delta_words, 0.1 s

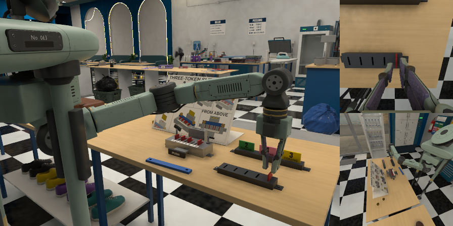R 288 345 685, 0 100 0, 78 0 -62, 16. Base. Camera 415, -1 26 97, 100 3 0

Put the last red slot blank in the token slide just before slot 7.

R down 3
